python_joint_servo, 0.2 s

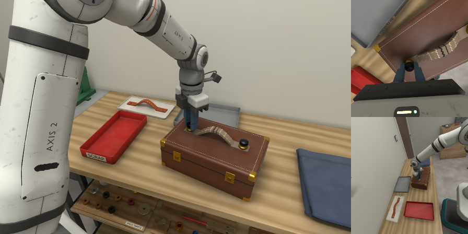R joints 0 22 104 0 54 24, 565 1 938, 0 0 -100, -40 -92 0, 23. Torso joints 423. Camera 58 -292 1355, 68 48 -56, 56 -83 -1
arm.servo_j([-0.005, 0.383, 1.822, -0.006, 0.937, 0.415])
arm.gripper.move(0.023)
torso.move(0.423)

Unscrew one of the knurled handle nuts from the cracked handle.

arm.servo_j([-0.006, 0.383, 1.823, -0.005, 0.934, -0.092])
arm.gripper.move(0.000)
